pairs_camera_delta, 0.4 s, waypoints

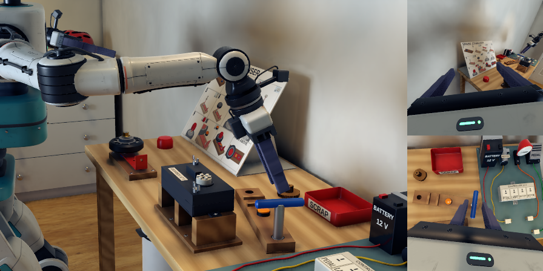R 149 91 1171, 38 86 33, 16 28 -94, 42. L -338 -283 1980, 92 27 -27, -29 2 -96, 128. Base. Camera 560, 2 -96 -28

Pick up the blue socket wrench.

R: position x=+8 y=+62 z=+20 | L: position x=+0 y=+0 z=+0 | base forward=+0 left=+0 turn_left=+0.0
